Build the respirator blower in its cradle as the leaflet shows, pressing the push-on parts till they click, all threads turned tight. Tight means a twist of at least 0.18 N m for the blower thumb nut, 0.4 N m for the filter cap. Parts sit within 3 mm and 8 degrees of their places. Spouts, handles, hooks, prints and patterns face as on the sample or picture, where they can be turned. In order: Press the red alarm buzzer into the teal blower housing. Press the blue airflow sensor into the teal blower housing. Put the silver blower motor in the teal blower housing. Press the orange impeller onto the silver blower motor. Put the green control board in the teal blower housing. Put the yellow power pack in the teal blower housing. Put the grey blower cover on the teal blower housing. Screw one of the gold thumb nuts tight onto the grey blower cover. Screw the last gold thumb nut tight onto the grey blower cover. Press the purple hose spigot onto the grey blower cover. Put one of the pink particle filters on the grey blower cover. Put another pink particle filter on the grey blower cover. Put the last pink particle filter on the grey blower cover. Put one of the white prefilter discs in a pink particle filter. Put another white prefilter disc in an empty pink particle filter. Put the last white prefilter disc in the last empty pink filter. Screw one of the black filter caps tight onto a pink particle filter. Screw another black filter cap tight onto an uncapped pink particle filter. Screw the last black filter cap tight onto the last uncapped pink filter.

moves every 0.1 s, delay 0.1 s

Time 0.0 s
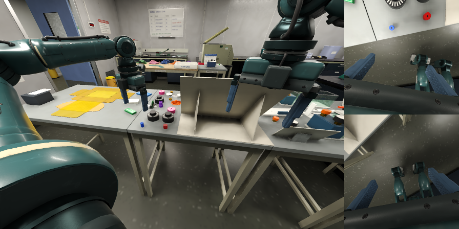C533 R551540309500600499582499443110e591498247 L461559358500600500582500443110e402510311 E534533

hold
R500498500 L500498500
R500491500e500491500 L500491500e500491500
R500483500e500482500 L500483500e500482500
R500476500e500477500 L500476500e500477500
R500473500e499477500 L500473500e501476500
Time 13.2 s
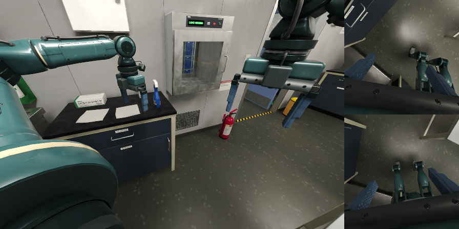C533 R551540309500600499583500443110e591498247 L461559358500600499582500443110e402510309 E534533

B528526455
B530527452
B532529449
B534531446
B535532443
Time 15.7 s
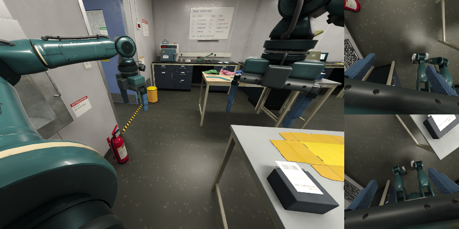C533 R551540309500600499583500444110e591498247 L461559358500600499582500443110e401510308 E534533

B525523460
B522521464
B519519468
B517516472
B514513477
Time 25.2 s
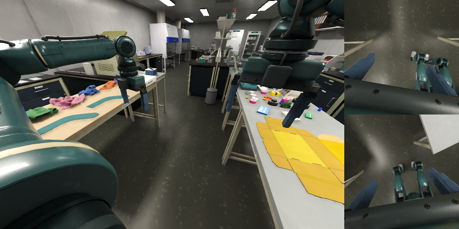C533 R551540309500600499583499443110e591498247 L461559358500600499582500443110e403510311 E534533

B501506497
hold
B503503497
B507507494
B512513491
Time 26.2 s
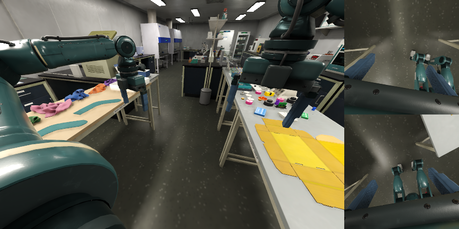C532 R551540309500600499583500444110e591498247 L461559358500600500582500443110e402510312 E534533

B532533476
B534535475
B535536474
B536537474
B535537474
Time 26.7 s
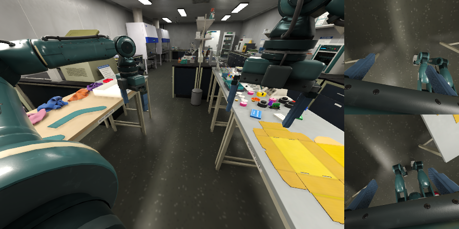C533 R551540309500600499583500443110e591498245 L461559358500600500582500443110e402510308 E534533

B535536475
B533534475
B531532477
B529530478
B526527481
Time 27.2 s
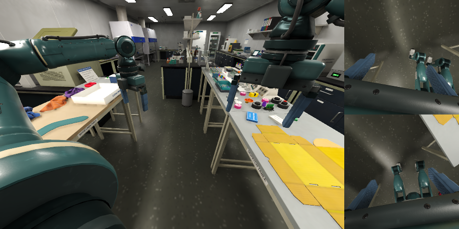C533 R551540309500600499583500443110e591498247 L461559358500600499582500443110e403510311 E534533

B522524483
B519520486
B515516489
B510511493
B506506496
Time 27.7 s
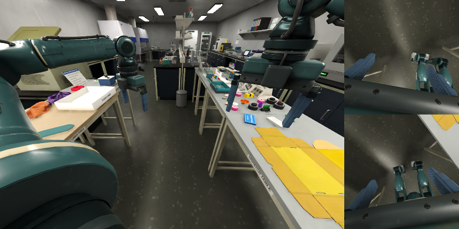C533 R551540309500600499583499443110e591498246 L461559358500600499582500443110e402510310 E534533

hold
B503502499
B506505499
B510508499
B514511499
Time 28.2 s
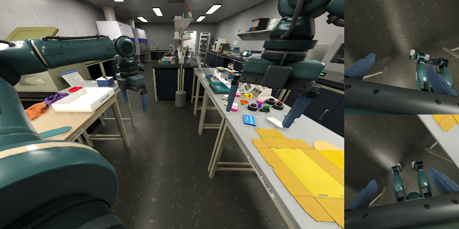C532 R551540309500600499583500444110e591498247 L461559358500600500582500443110e402510311 E534533

B519513498
B522516498
B525518497
B529521497
B532523497
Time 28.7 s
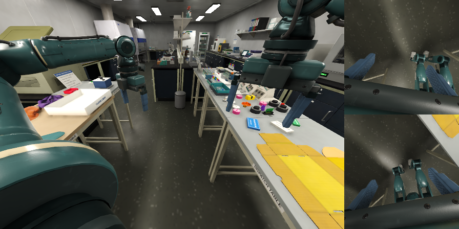C532 R551540309500600499583500444110e591498248 L461559358500600500582500443110e403510312 E534533

B535526497
B538528496
B541529496
B543531496
B545533495
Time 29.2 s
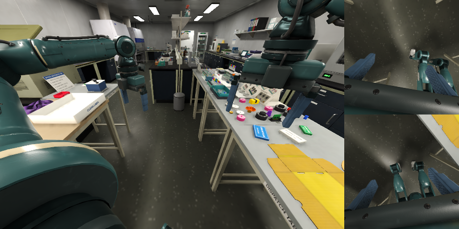C533 R551540309500600499583500443110e591498245 L461559358500600500582500443110e402510309 E534533

B548535495
B550536495
B551537495
B552538495
B553538495
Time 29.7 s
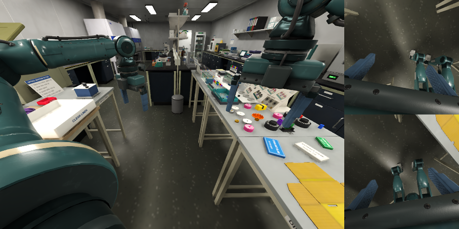C533 R551540309500600499583500444110e591498247 L461559358500600500582500443110e402510311 E534533

B554539494
B555539494
B555540494
B556540495
B555540495
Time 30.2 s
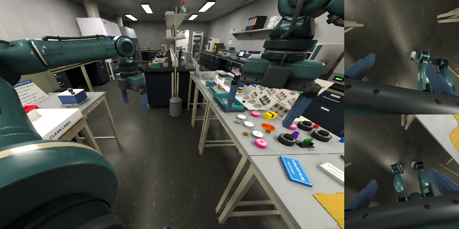C533 R551540309500600499583500444110e591498247 L461559358500600500582500443110e402510312 E534533

B554539495
B553538494
B553538494
B551537495
B549536495
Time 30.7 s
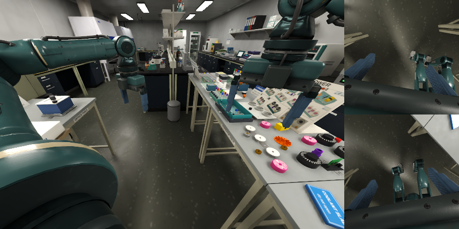C533 R551540309500600499583500444110e591498244 L461559358500600499582500443110e402510308 E534533

B548534495
B546533495
B543531496
B540530496
B538528496
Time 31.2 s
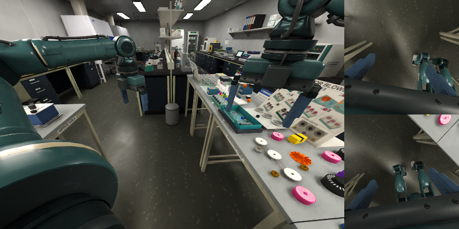C533 R551540309500600499583499444110e591498244 L461559358500600499582500443110e402510308 E534533

B535525497
B532523497
B528521497
B525518497
B522515498
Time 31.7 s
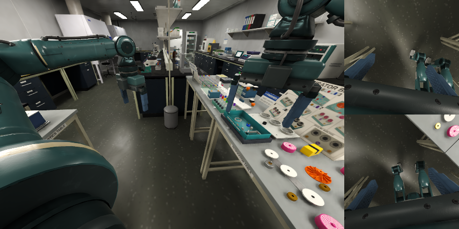C533 R551540309500600499583499444110e591498245 L461559358500600499582500443110e402510310 E534533

B518513498
B514511499
B510508499
B507505499
hold
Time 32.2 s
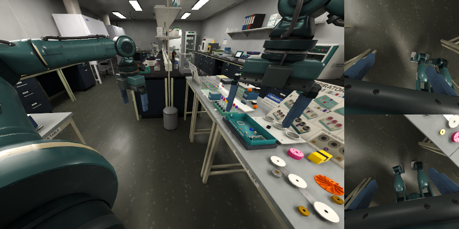C533 R551540309500600499583499444110e591498247 L461559358500600499582500443110e403510311 E534533

B505502498
B512506494
B523512488
B533518483
B541522479
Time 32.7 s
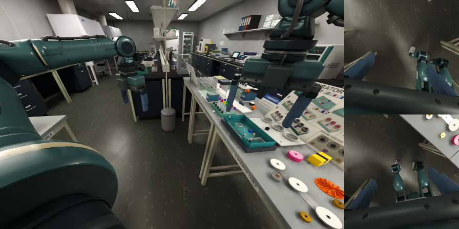C532 R551540309500600500583500444110e591498247 L461559358500600500582500443110e402510312 E534533

B548525476
B553527473
B557530471
B559531470
B560531469
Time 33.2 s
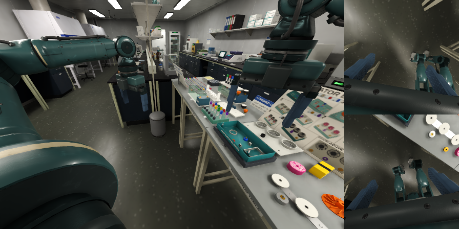C533 R551540309500600499583500443110e591498247 L461559358500600500582500443110e403510312 E534533

B558529470
B555528472
B550525474
B544523477
B536519481
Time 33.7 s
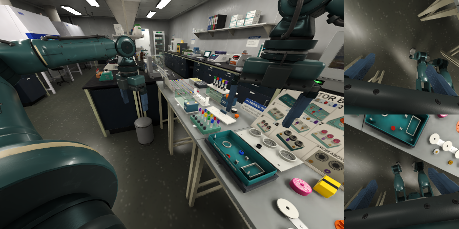C533 R551540309500600499583499443110e590498245 L461559358500600499582500443110e401510308 E534533

B528515486
B518509491
B508504496
hold
hold
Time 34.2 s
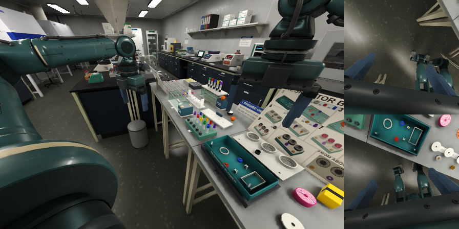C533 R551540309500600499583499444110e590498247 L460559358500600499582500443110e402510311 E534533

hold
hold
hold
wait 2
E488502
E462505
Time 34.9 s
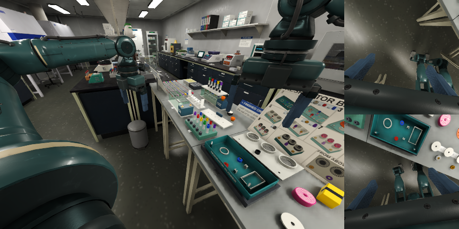C533 R551540309500600499583500444110e591498247 L460559358500600500582500443110e402510311 E534533

E429510
E397515
E373519
E360521
E361520
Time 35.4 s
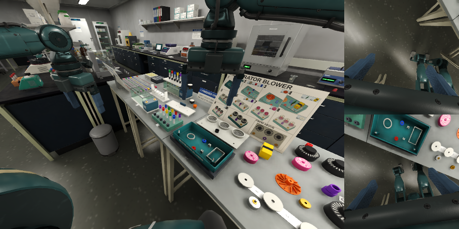C536 R509539324500600499599500486110e572496286 L406558328500600499599500486110e375509260 E508536

E375518
E402514
E438509
hold
hold
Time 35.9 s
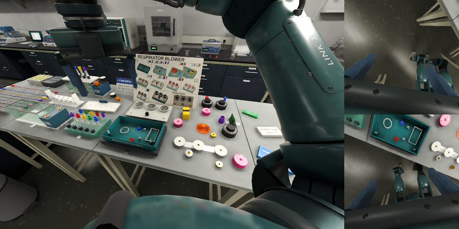C541 R456537316501600500591500541110e530494317 L367556264500600499591500541110e377507190 E476541

hold
hold
hold
hold
R505503503500505500500
R511505508500511500460
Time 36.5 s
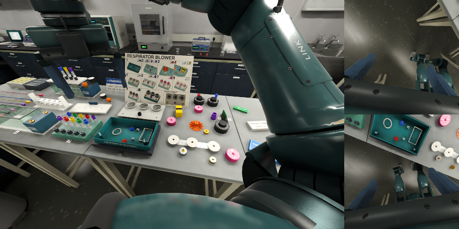C541 R455537315501600500591499541110e529494318 L367556261500600499590500543110e378507187 E474541

R517508512500520500460
R521510515500528500460
R523512517500532500460
R524512518500533500460e526498503
R525512518500533500460e526498502
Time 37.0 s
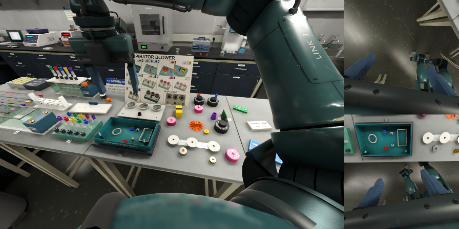C541 R465542322501600500600499498075e538495321 L367556261500600499590500543110e378507187 E474541

R525512518500532500467e526500502
R525513518500532500500e525501501
R525513518500533500500e525501500
R525512518500533500500e524501500
R525512519500532500500e523502500
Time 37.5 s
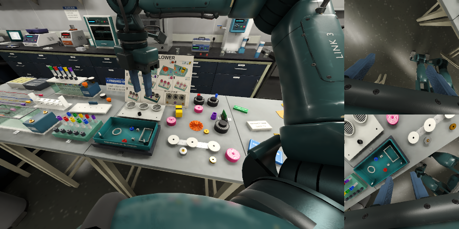C541 R480550333500600500577500436038e554495322 L367556261500600499590500543110e378507187 E474541

R525513519500532500500e522502499
R525513518500532500500e521503498
R526513518500532500500e521503498
R526512518500533500500e520503498
R526512519500533500500e519504498
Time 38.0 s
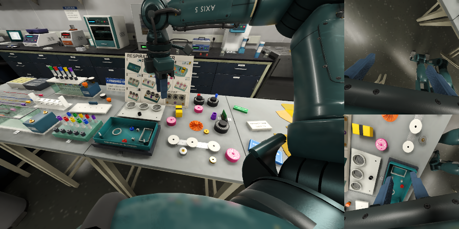C541 R494557342500600500527500404038e565497321 L367556261500600500590500543110e378507187 E474541

R526513519500532500500e518505497
R526513519500532500500e519510500
R526513519500532500500e520514502
R527514520500532500500e520518503
R528514520500532500500e519518502
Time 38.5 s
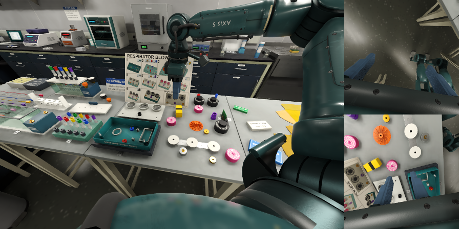C541 R506563352499600500473500404038e574501321 L367556261500600499590500543110e378507187 E474541

R527514520500532500500e519519502
R527514519500533500500e518519501
R525513518500533500500
R524511517500532500500e512513499
R523511517500532500500e511514500
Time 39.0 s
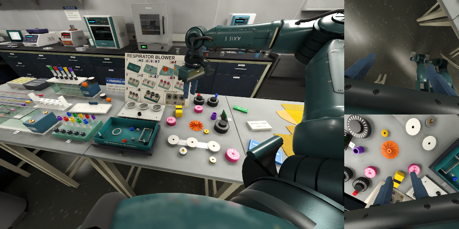C541 R522571363499600500419500441038e585511321 L367556261500600499590500543110e378507187 E474541

R523512517500532500500
R523512517500532500500
R524512516500532500500e509512499
R524512517500533500500e509514499
R524512517500533500500
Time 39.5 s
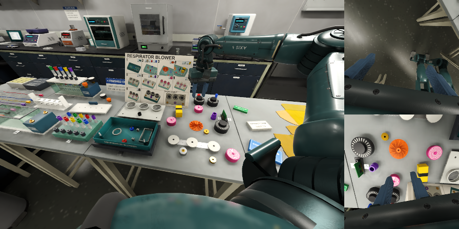C541 R535577372500600500400500499038e590518321 L367556261500600499590500543110e378507187 E474541

R524512517500532500500
R524512517500532500500
R524512518500532500500
R525513518500532500500e503510501
R525513518500532500500
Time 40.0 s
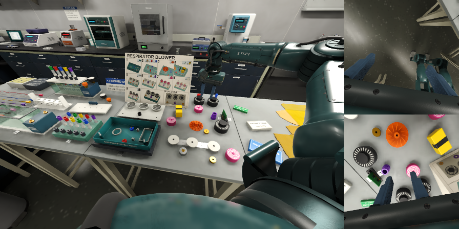C541 R548584381500600500417500556038e592523321 L367556261500600499590500543110e378507187 E474541

R525513518500533500500
R525512517500532500500
R525512517500532500500
R525513518500532500500
R524513518500532500500
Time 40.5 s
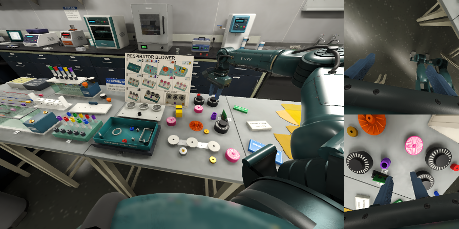C541 R560590390500600500458500591038e592526322 L367556261500600499590500543110e378507187 E474541

R525512518500532500500
R525512518500532500500
R523512517500530500500
R520511515500526500500
R515507511501519500500
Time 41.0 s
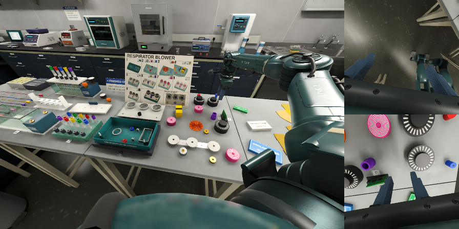C541 R573597399500600499515501599038e587530325 L367556261500600499590500543110e378507187 E474541

R509504506501511499500
R504502502500505499500
R501501501
hold
hold
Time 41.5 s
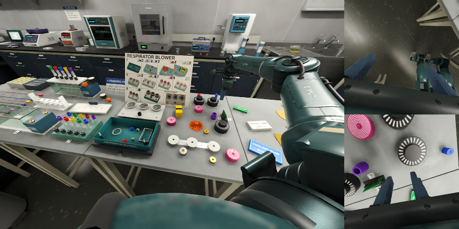C541 R577599401500600500530500595038e583532327 L367556261500600499590500543110e378507187 E474541

B501499501
B508495507
B521488517
B535481528
B543477534
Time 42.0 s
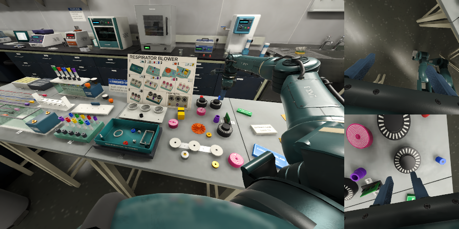C541 R577598402500600500530500595038e584532325 L367556261500600500590500543110e378507187 E474541

B543477535
B536480529
B523487519
hold
hold
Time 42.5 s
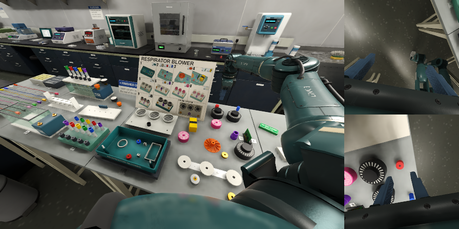C542 R577599401500600499530500595038e583532326 L367556261500600499590500543110e378507186 E474541

hold
hold
hold
hold
hold
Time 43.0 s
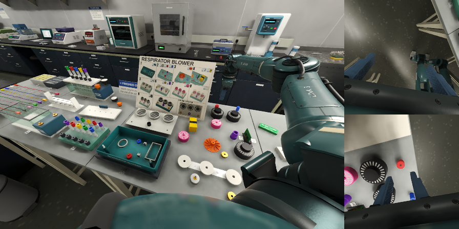C541 R577599401500600500530500595038e583532327 L367556261500600499590500543110e378507187 E474541

R498508500
R497518501
R495529501
R495534500
R496532500
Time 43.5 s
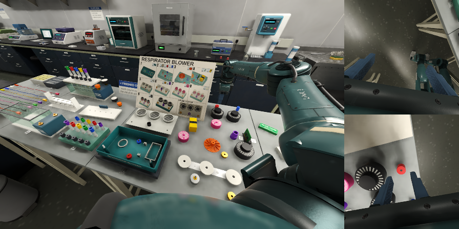C541 R575610401500600500530500595038e581537329 L367556261500600499590500543110e378507187 E474541

R498525501
R500517500
R500511500
R500505500
hold
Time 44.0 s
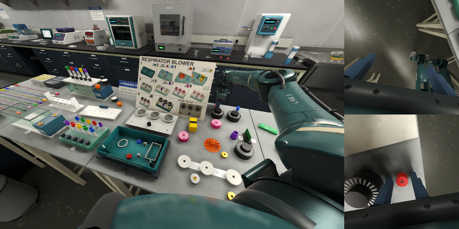C541 R574618402500600500530500595038e579542330 L367556261500600499590500543110e378507187 E474541

hold
R500500500500500500476
hold
R500500500
hold
hold
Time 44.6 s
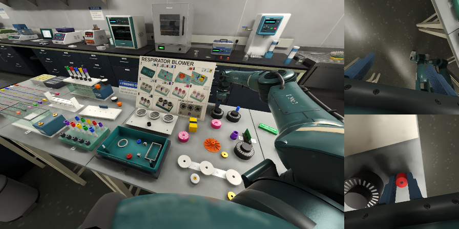C541 R574618401500600500530500595023e579542330 L367556261500600499590500543110e378507187 E474541

hold
R500498500
R500488500
R500475498
R499463489
R498458478
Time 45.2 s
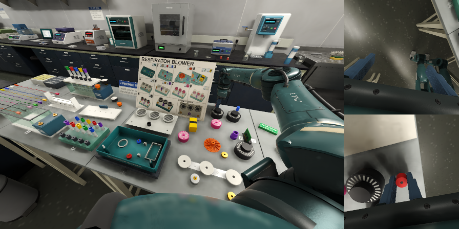C541 R574613401500600500530500595022e581539329 L367556261500600499590500543110e378507187 E474541

R495467464
R494481453
R493492446
R492498445
R490501445
